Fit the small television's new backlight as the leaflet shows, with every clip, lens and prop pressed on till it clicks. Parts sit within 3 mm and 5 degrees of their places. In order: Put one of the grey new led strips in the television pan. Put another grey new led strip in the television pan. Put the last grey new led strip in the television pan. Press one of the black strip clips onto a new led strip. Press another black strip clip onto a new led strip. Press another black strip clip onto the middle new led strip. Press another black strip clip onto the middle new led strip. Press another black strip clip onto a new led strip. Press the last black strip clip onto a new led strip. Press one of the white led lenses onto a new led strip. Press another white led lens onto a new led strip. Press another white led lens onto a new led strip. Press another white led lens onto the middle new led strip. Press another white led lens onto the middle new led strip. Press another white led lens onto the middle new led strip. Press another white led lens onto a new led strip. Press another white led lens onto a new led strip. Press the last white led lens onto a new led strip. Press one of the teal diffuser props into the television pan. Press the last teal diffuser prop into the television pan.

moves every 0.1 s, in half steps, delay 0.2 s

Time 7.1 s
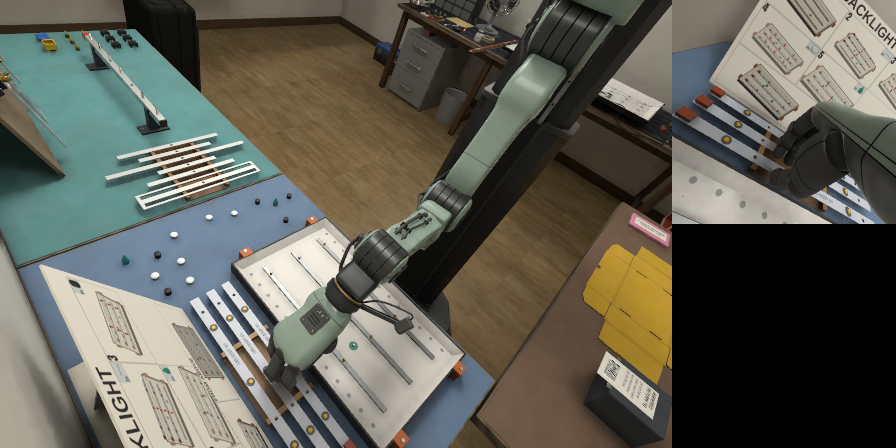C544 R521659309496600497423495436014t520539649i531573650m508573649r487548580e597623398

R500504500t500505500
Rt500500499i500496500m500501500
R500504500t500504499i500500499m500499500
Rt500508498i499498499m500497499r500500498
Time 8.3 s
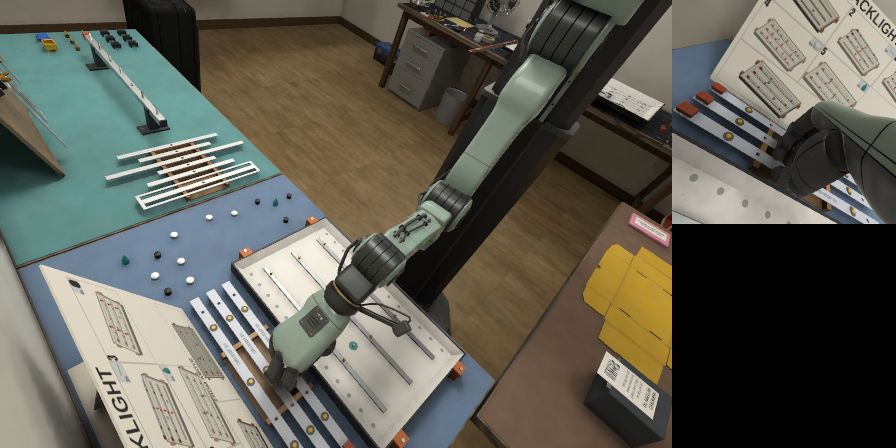C544 R521660309496600496423495436008t520543648i530569649m509571649r487549574e597623399

R500498500t500505498m499498499r500501498
R500496500t500506499i500499500r500501498
Rt500505499i500498500m500497499r500501498
Rt500504499m500497499r500501498
Rt501505498r500501497
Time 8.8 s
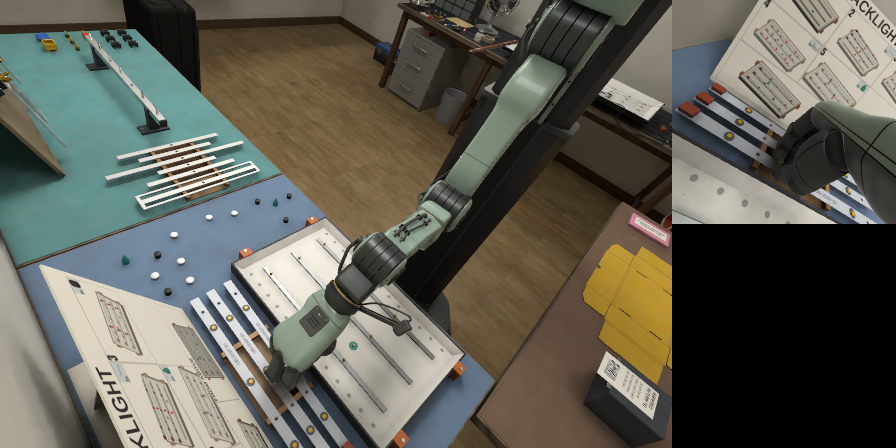C544 R521660309496600497423495436001t520549647i530568649m508570649r487550572e597623399

Ri499499499
hold
Rr500500499
R500498500
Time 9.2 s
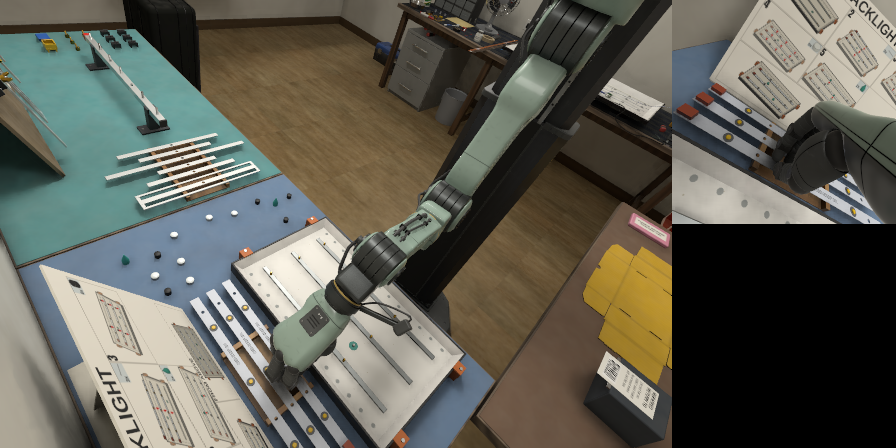C544 R521659309496600497423495436000t520549647i530567649m508570649r487551569e597623399

R500496500
R500494500
R500490500
R500482500
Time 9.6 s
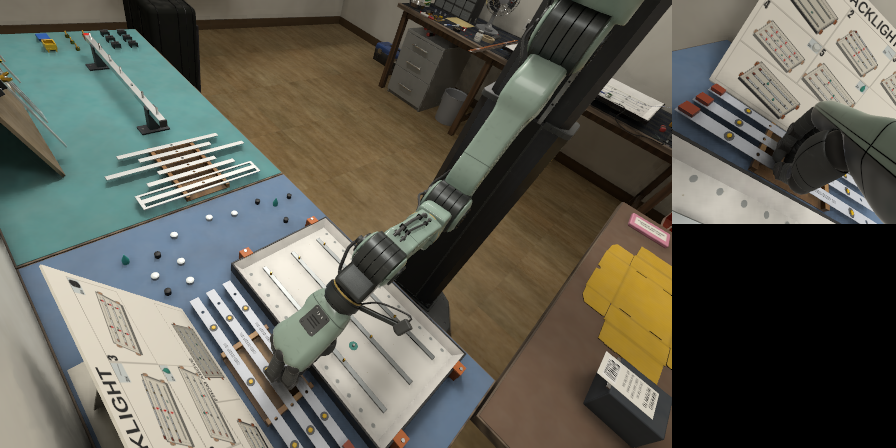C544 R521659309496600497423495436000t520549647i530567648m508570649r487551568e597623399

R505474504
R521466519
R538464536
R555472552
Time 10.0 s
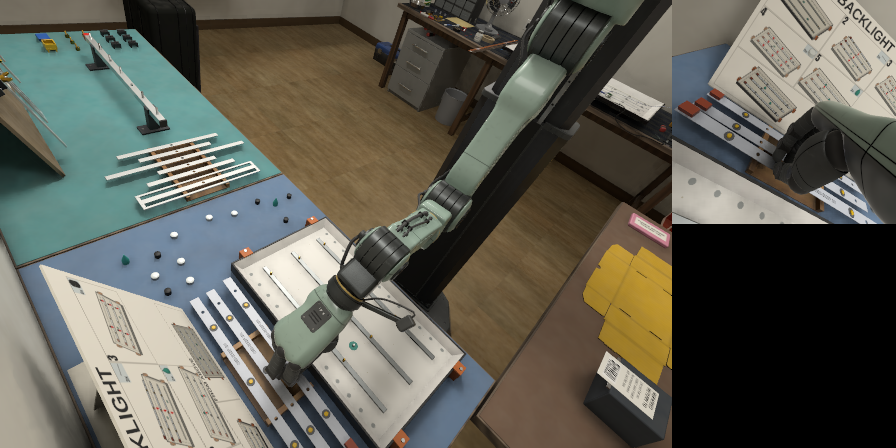C544 R521655309496600496423495436000t520549647i530567648m508570649r487551568e597623398

R569482564
R575492569
R575498569
R574502570
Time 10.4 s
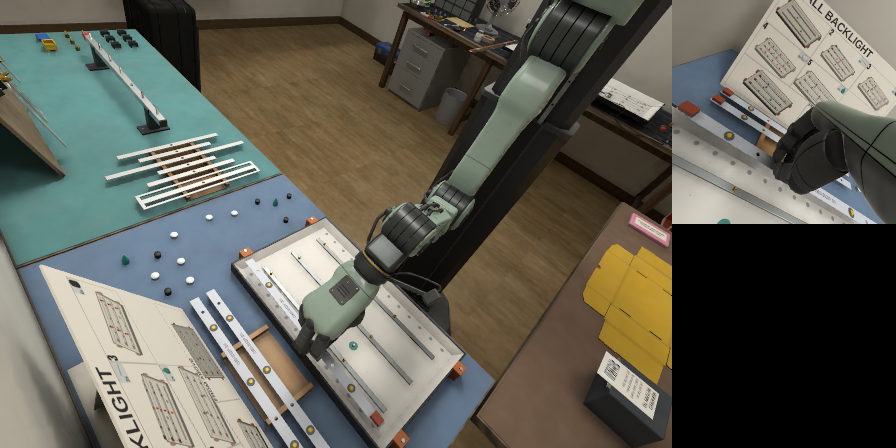C544 R533649320495600496423494436000t520550647i530567648m508570649r487551568e604628407

R574502570
R574502570
R574502568
R568504563
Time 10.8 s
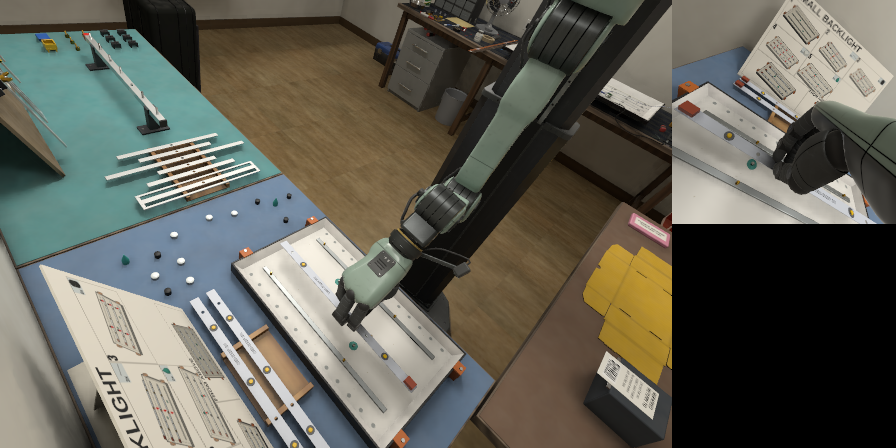C544 R549649335495600496423494436000t520550647i530567648m508570649r487551568e617634422

R557506554
R539508537
R525508523
R511506512
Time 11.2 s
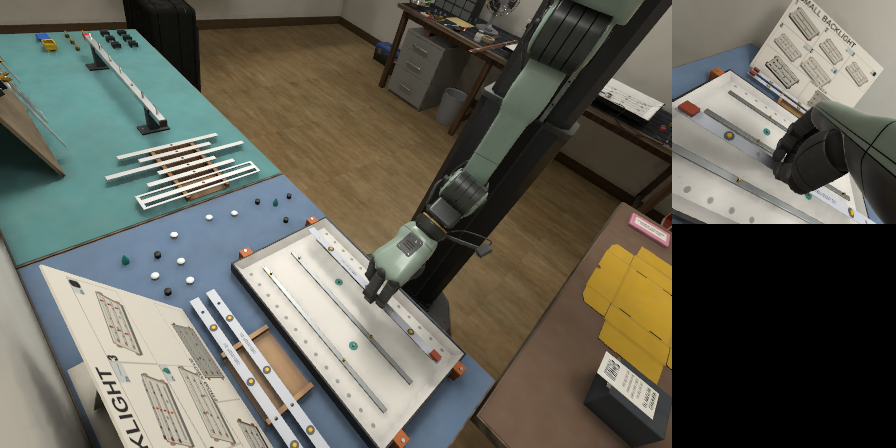C544 R564649349495600496423494436000t520550647i530567648m508570649r487551568e628635437

hold
hold
hold
R503512500500498500500
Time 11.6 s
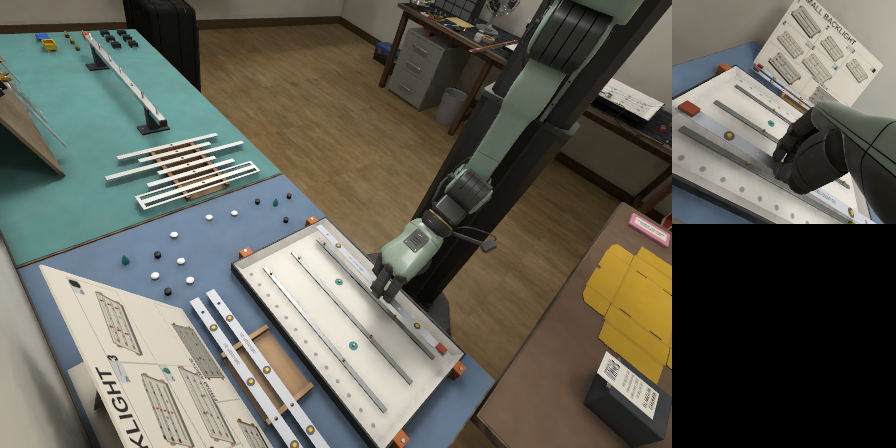C544 R567650352496600496423494436000t520550647i530567648m508570649r487551568e631635441

R503526500
R504530501500498500500
R502528501
R500522500
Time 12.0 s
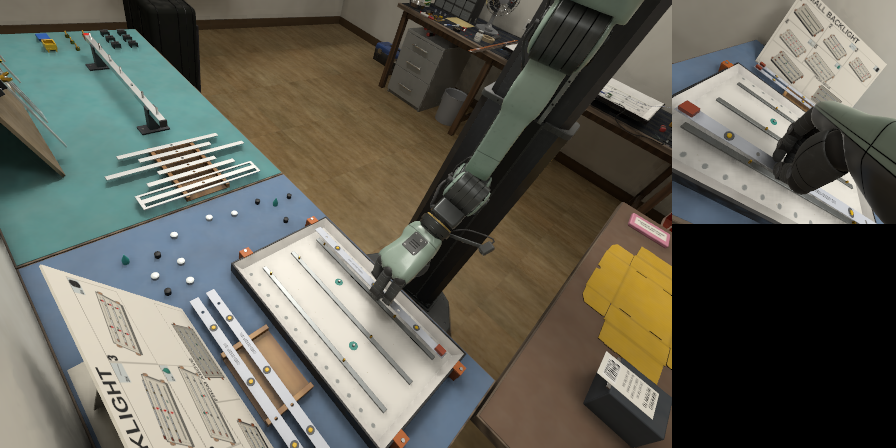C544 R567653352496600497424495436000t520550647i530567648m508570649r487551568e631635442

R500518500
R500514500
R502510501
R500504500
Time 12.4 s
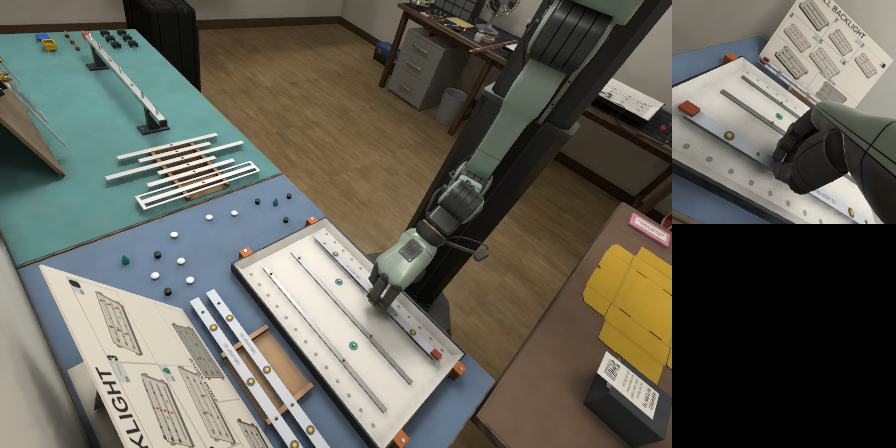C544 R568658352496600497424495435000t520550647i530567648m508570649r487551568e633635444

hold
hold
Rt500503499
Rt500498501i501502501m500499500r500498505
Rt500492502i501505502m500502501r500499506
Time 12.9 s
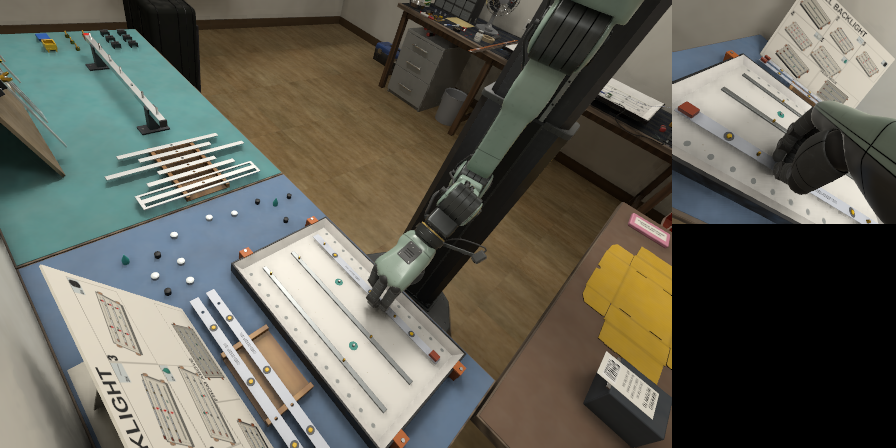C544 R568659352496600496424495435000t520550646i530567648m508570649r487551568e633635445

Rt499490502i501506502m500503501r500497509
Rt499490502r500499507
Rt499492501r500499505
Rt500498501
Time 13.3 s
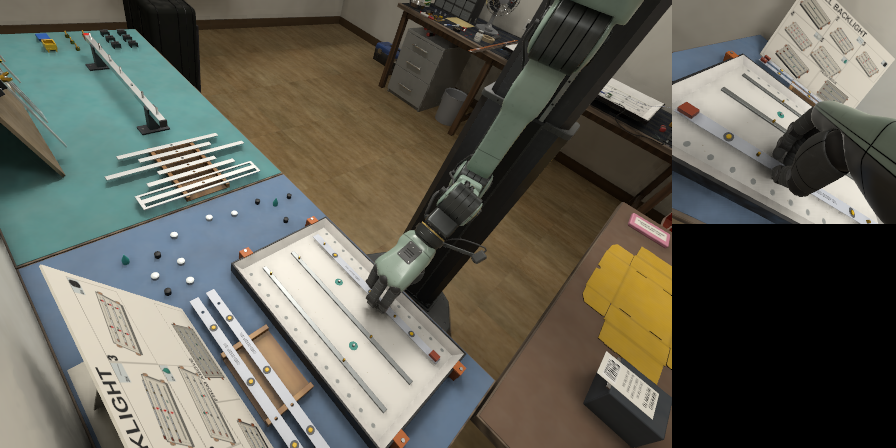C544 R568659352496600496424495435011t519542648i531572650m508572650r487548576e633635445

Rt500501500r500500501
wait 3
R500498500
R500496500
R500494500
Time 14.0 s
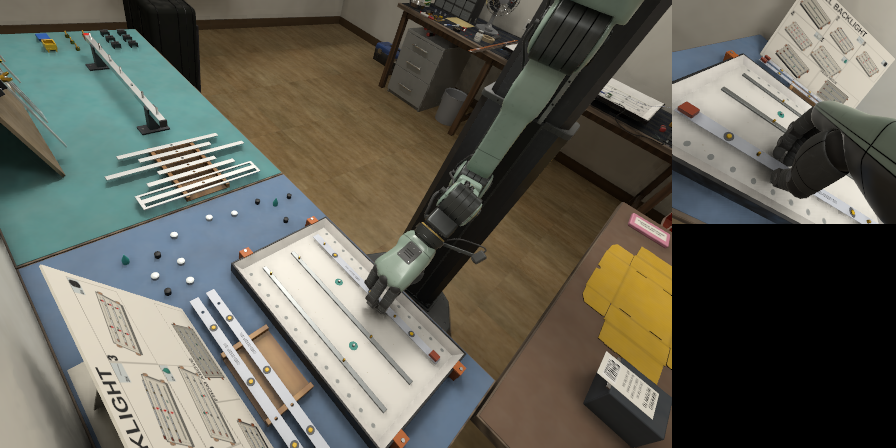C544 R568659352496600496424495435014t519539649i531573650m508573650r487548579e633635445

R497490497
R492482491
R476480478
R456482459
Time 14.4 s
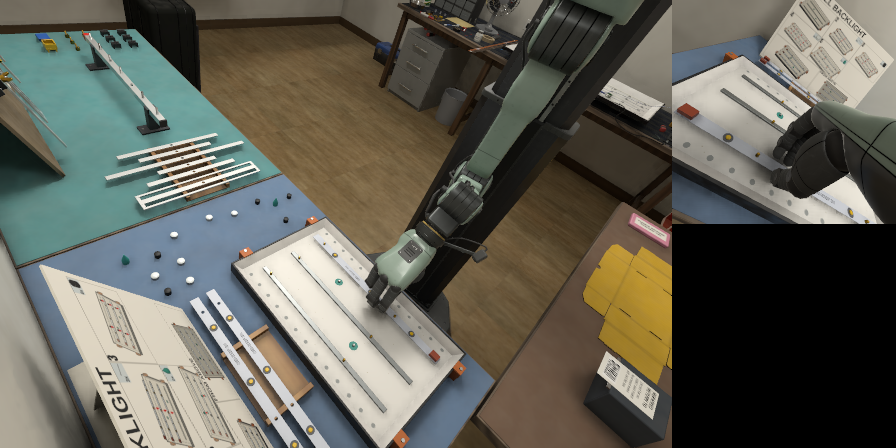C544 R567658352496600496424495435014t519539649i531573650m508573650r487548579e633635444

R437486441
R426490432
R423490427
R423490427499502502500
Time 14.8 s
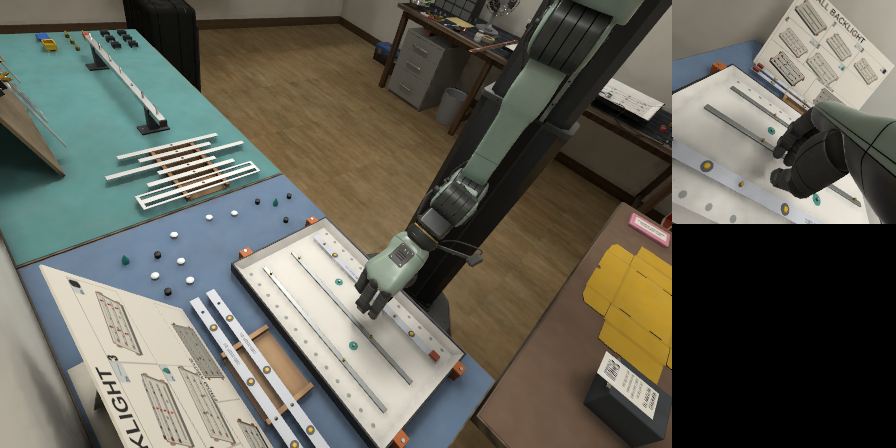C544 R558654343496600497424495435014t519539649i531573650m508573650r487548579e625635432

R420492427
R421494426
R421494426
R420496427499502502500
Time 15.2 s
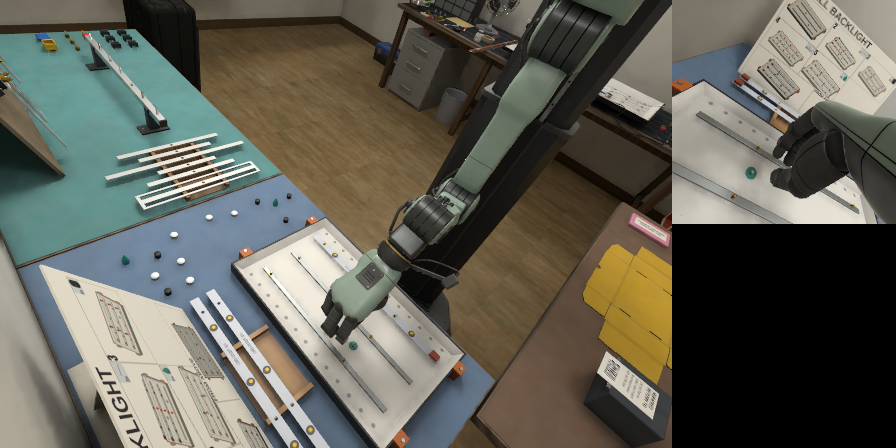C544 R541652327497600497424495436014t519539649i531573650m508573650r487548580e611632414

R425496431
R434498436
R448502450
R467506468
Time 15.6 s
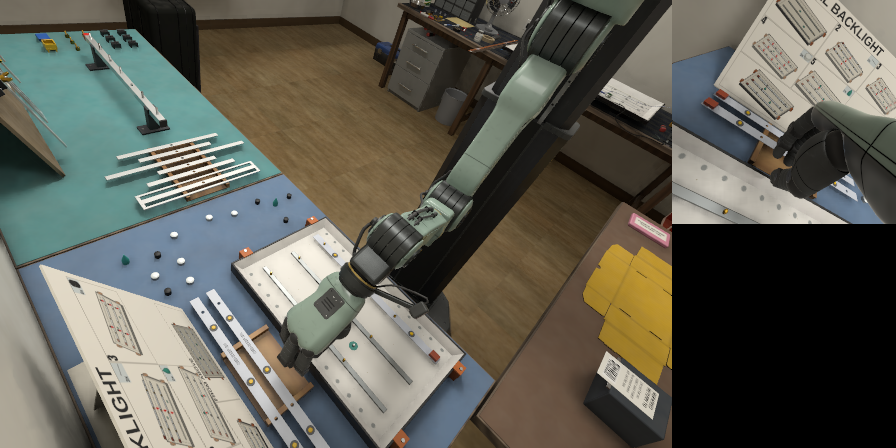C544 R523652311497600498423496436014t519539649i531573650m508573650r487548580e597623399

R483508483
hold
hold
hold
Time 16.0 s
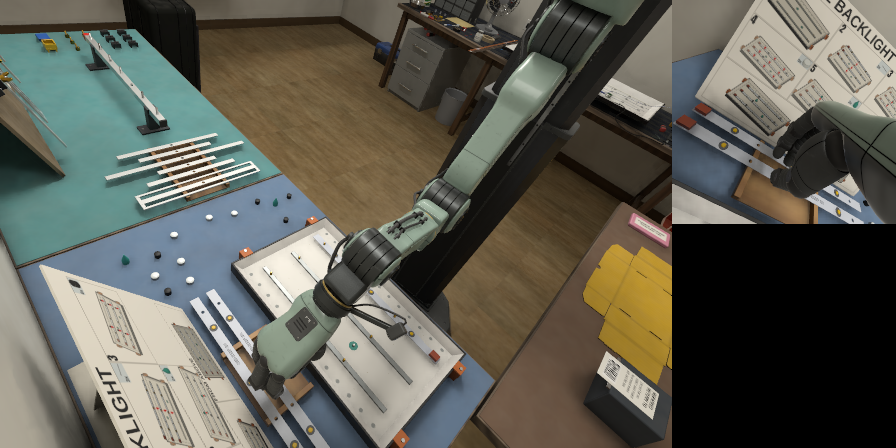C544 R515653303497600497423496436014t519539649i531573650m508573650r487548580e591618392

hold
R500512500
R500522500
R500528500
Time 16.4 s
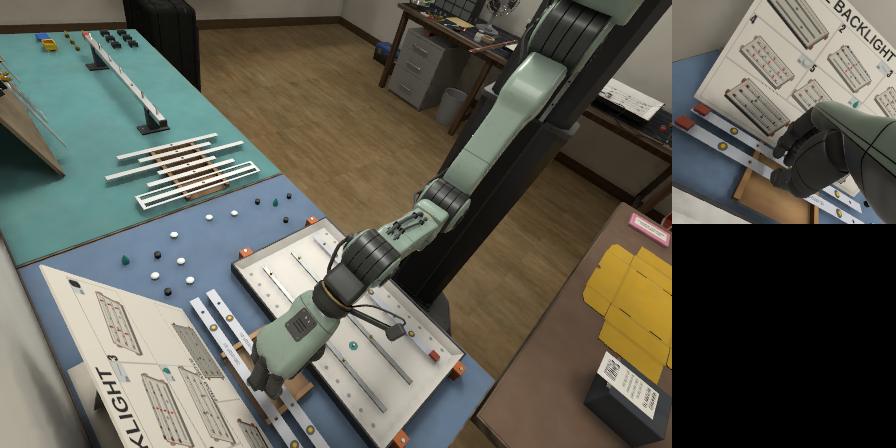C544 R515653303496600497423495436014t519539649i531573650m508573650r487548580e591618392

R500526500
R500522500
R500516500t500502500i500497500m500497500
R500510500t500506500i500494500m500494500
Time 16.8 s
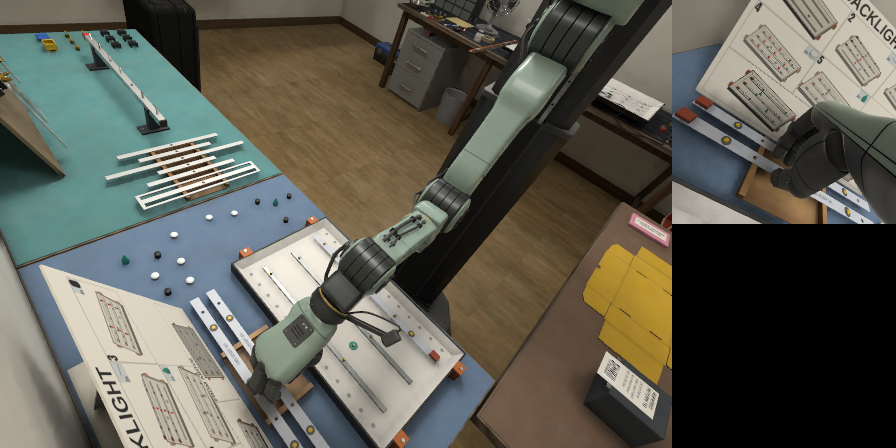C544 R515658303496600497423495436014t519539649i531573650m508573650r487548580e592619393

R500506500i500494500
Rt501502499i500498499m500498499
Rt501506498i499498499m500497498r500500499
Rt501508497i499497498m500496497r500500497
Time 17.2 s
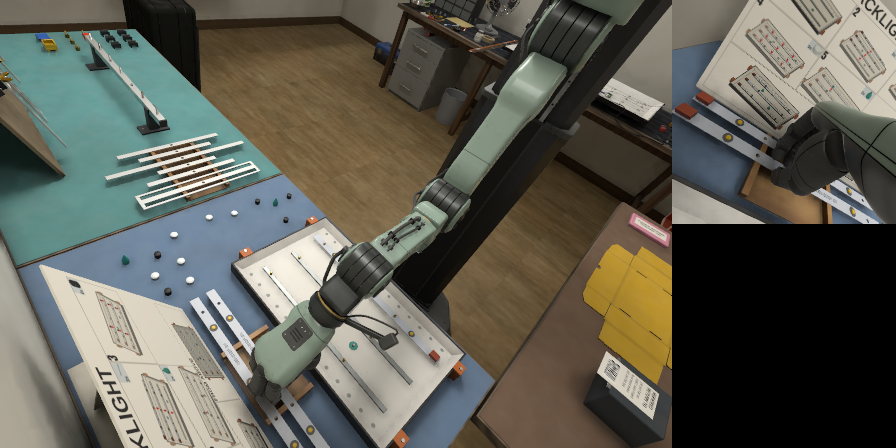C544 R515660303496600496423494436010t519541650i531569651m508570651r487548580e592619393

Rr500500496
hold
Ri500499500r500501497
R502504501
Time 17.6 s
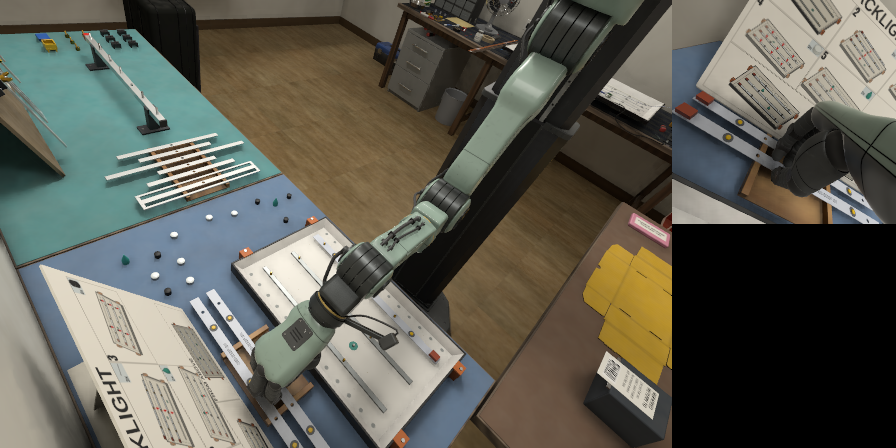C544 R515660303496600496423494436008t519542649i530568649m508570650r487548577e592619393

Rt501506498i500498499r500501497
R500504500t501506498m500496499r500501497
R500502500t501507498i499497499r500501497
Rr500501497
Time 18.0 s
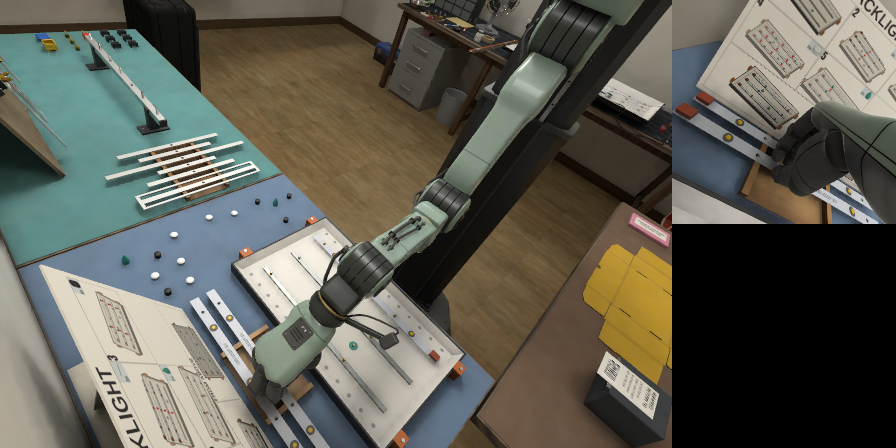C544 R515660303496600496423494436004t519545647i530567649m508569649r487549573e592619393

R500500500t501506499i500498500m499495498
Rr500501498
R500498500
hold
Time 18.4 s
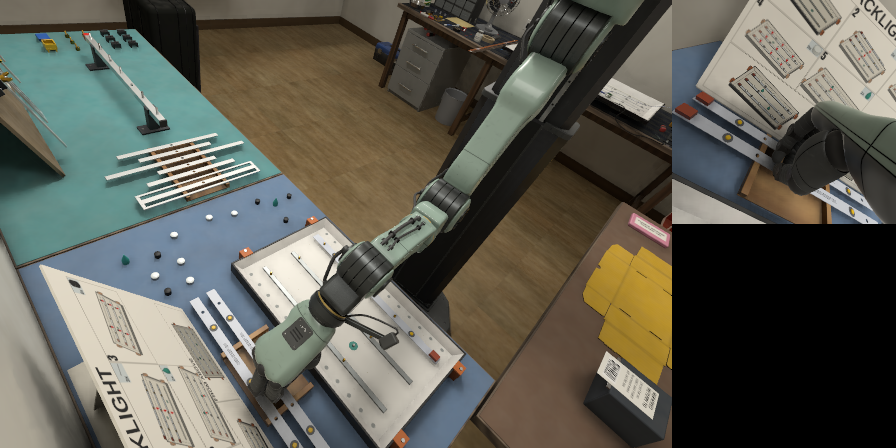C544 R515660303496600497423495436000t520548647i530565649m508569650r487551570e592619393

hold
R500498500
R500496500
R500494500
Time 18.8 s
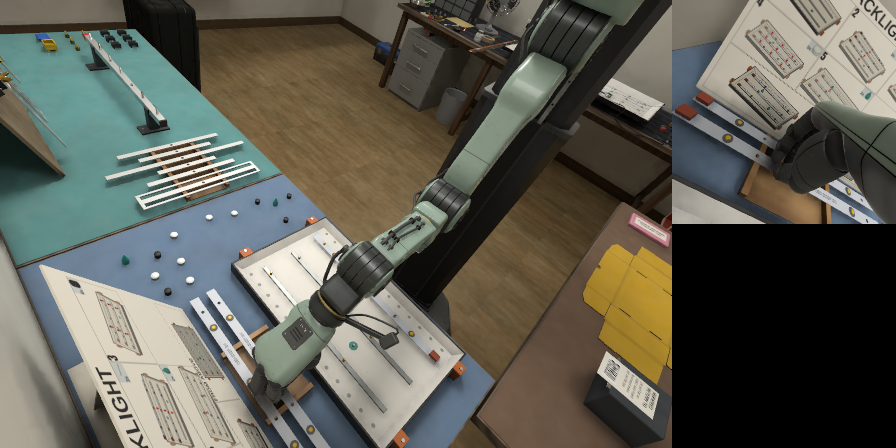C544 R515660303496600497423495436000t520548647i530564649m508568650r487552568e592619393

R500490500
R502482501
R505474504
R522468510
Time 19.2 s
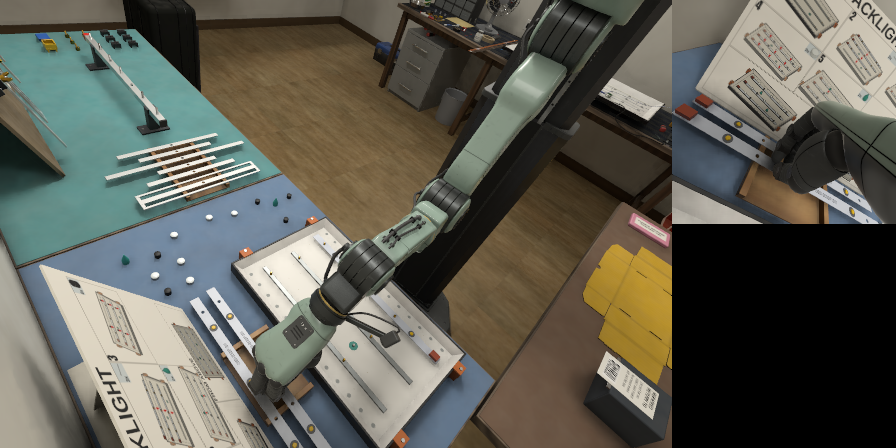C544 R515658303496600497423495436000t520548647i530564649m508568650r487552568e592619393

R545470524
R563480543
R572490561
R571498571
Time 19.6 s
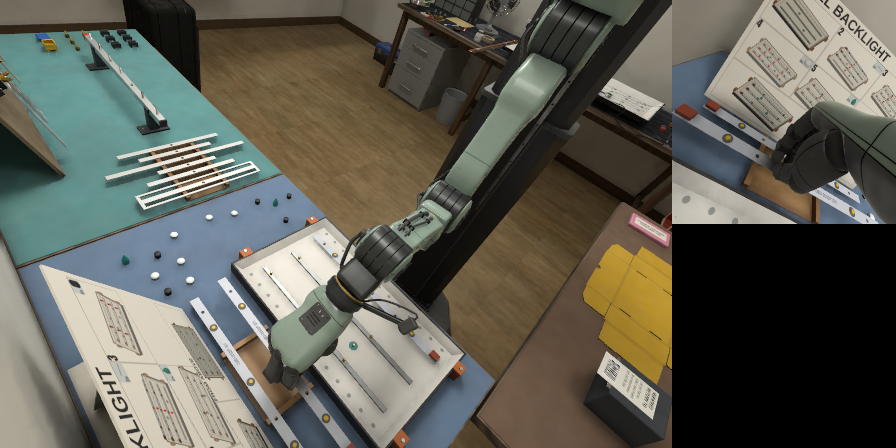C544 R522651307496600496423494436000t520548647i530564649m508568650r487552568e595621395

R570500572
R570500575
R570500572
R564500564
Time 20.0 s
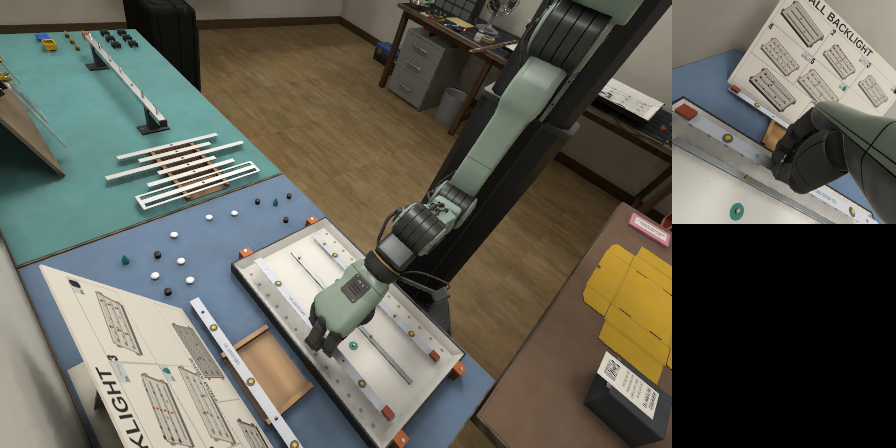C544 R537650322495600496423493436000t520548647i530564649m508568650r487552568e606629408

R553500556
R538502541
R525502526
R513500513
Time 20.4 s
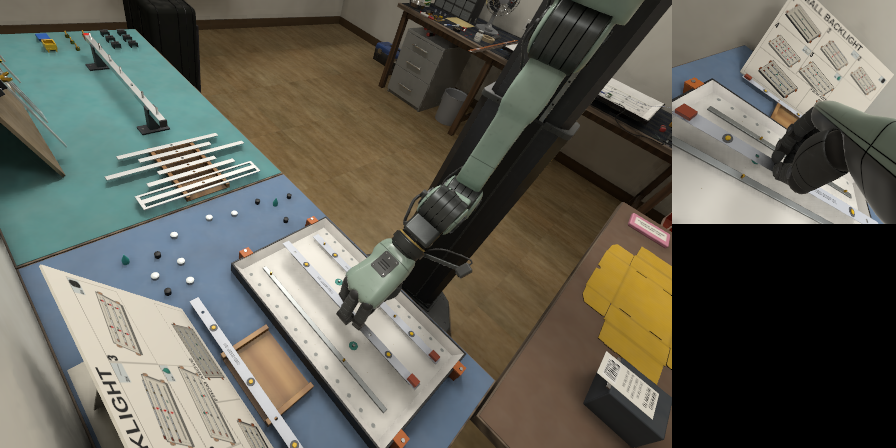C544 R550650336495600496423494436000t520548647i530564649m508568650r487552568e617634422

hold
hold
hold
R500514500
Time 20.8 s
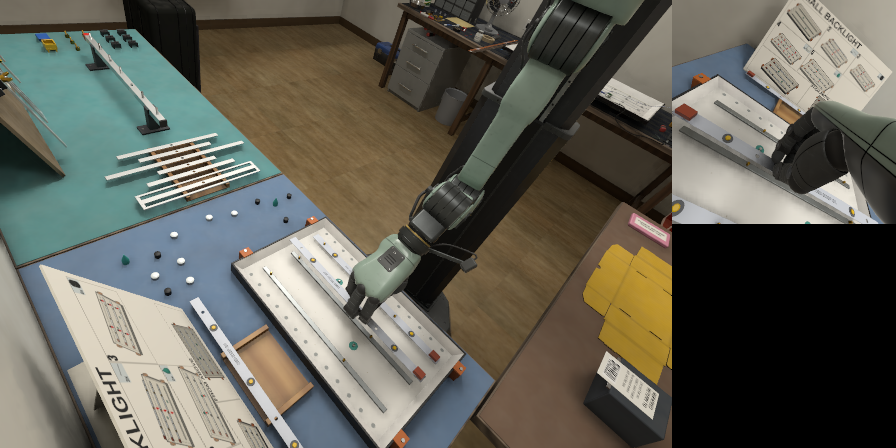C544 R553650338496600496423494436000t520548647i530564649m508568650r487552568e620634425

R500526500
R501530498
R500528497
R500522500
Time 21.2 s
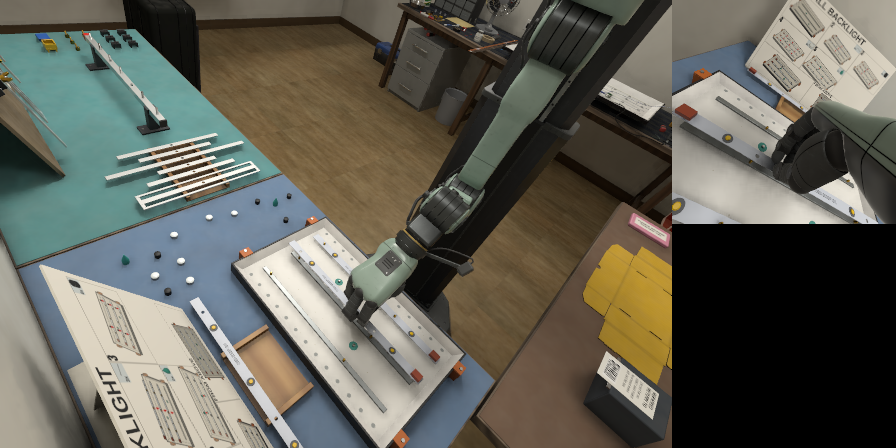C544 R553654338496600497423495436000t520548647i530564649m508568650r487552568e620635426

R500518500
R500514500
R500510500
hold
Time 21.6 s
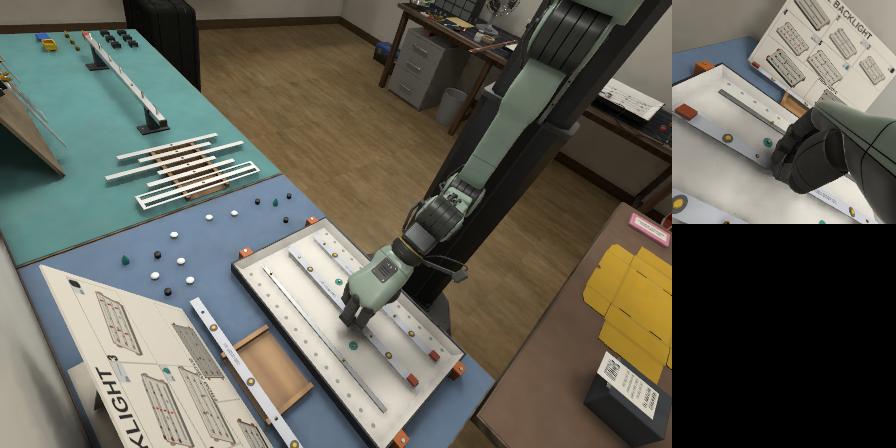C544 R553659338496600497423495436000t520548647i530564649m508568650r487552568e622635427

hold
Rt501504498i499500500m500497498
Rt500499499i500503500m500500499r500498504
Rt500494501i500507501m500503500r500499506
R500502500t500492502i501508502m500504501r500497509
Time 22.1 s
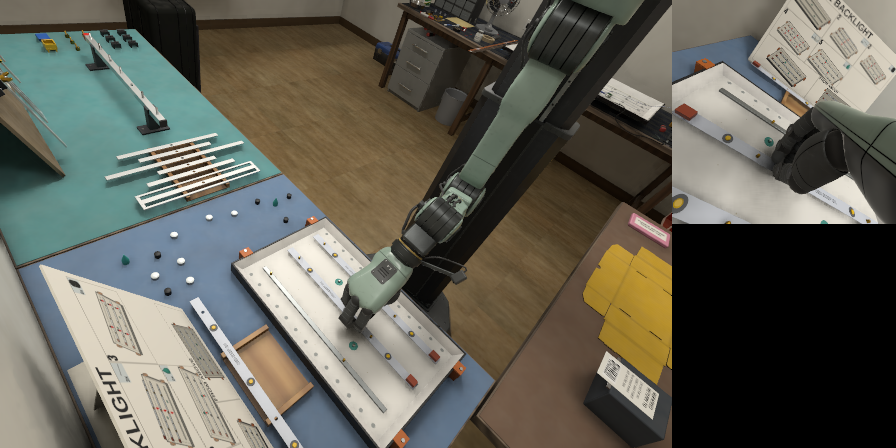C544 R553659338496600496423495436000t520548647i530564649m508568650r487552568e622635428

Rt500491502i501506501m500504501r500498508
Rt500492502m500503501r500499505
Rt500494501m500501500
Rt500498500
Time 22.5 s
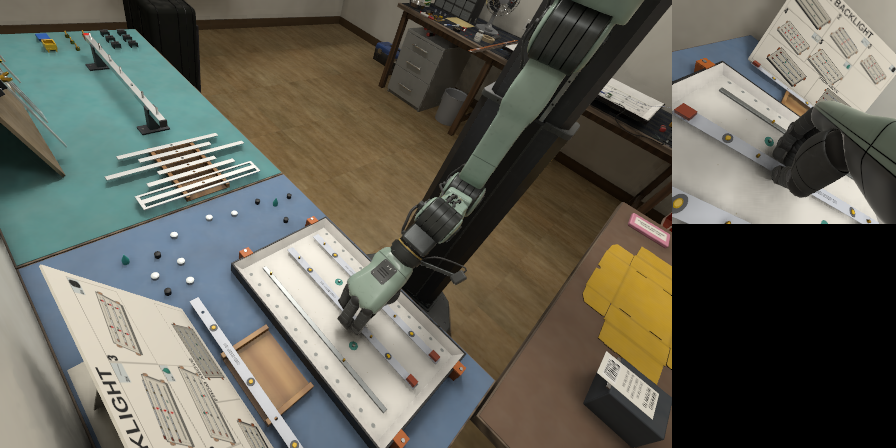C544 R553659338496600497423495436011t520542648i531572650m508572650r487548578e622635428

Rt500501500
Rt500502500
Rt500502500
R500498500
R500496500
R500494500
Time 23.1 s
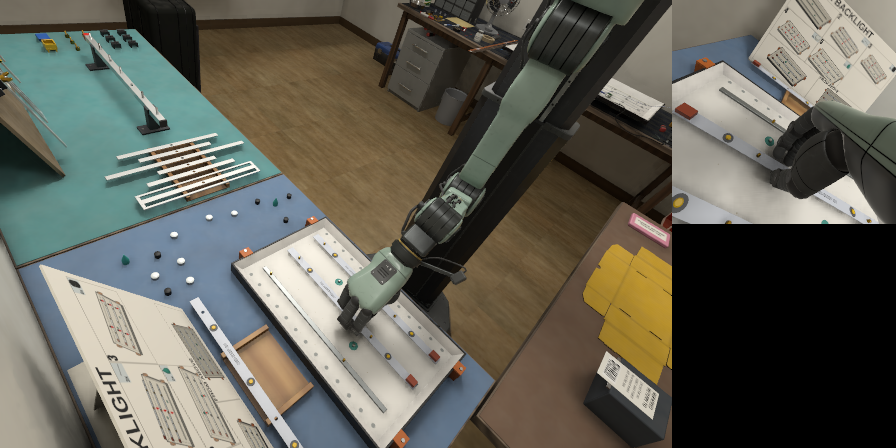C544 R553660338496600497423495436015t520539649i531573650m508573650r487548580e622635428

R497488497
R492478494
R479476481
R457478460
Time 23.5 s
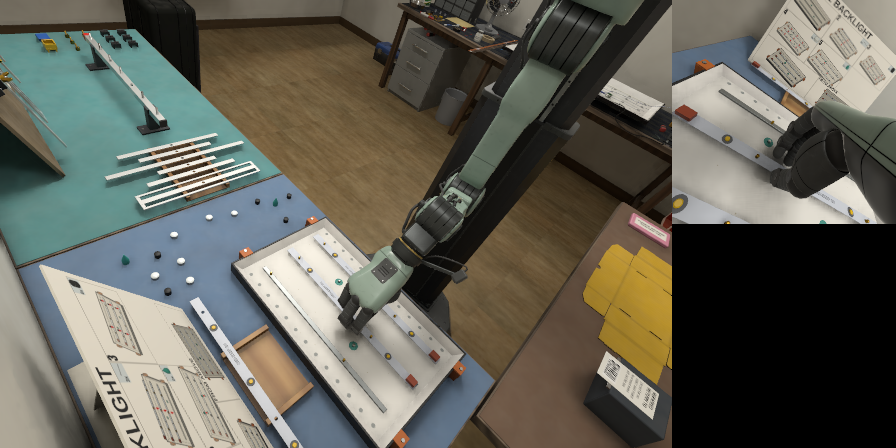C544 R552658338496600497423495436015t520539649i531573650m508573650r487548580e621635427

R437484441499500502500
R425488431
R421492429
R420492427
